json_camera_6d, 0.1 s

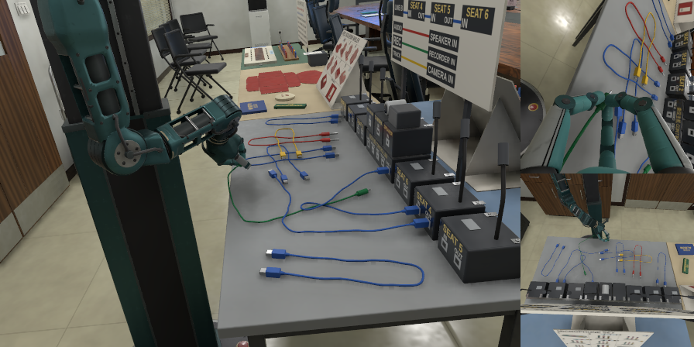R -53 -38 1148, 40 33 85, 89 -37 -28, 6, tips 0 -13 151, 4 2 148, -13 8 151. Base. Camera 508, -10 -90 -43
{"arm": {"position": [-0.053, -0.038, 1.148], "rotation": [-0.222, -0.868, 0.445, 0.888, -0.369, -0.276], "gripper": 0.006, "thumb": [0.000, -0.013, 0.151], "index": [0.004, 0.002, 0.148], "middle": [-0.013, 0.008, 0.151]}, "base": [0.000, 0.000, 0.000]}

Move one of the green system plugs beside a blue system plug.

{"arm": {"position": [-0.049, -0.031, 1.177], "rotation": [-0.239, -0.867, 0.437, 0.886, -0.378, -0.266], "gripper": 0.000, "thumb": [-0.001, -0.005, 0.146], "index": [0.002, 0.000, 0.146], "middle": [-0.002, -0.003, 0.143]}, "base": [0.000, 0.000, 0.000]}
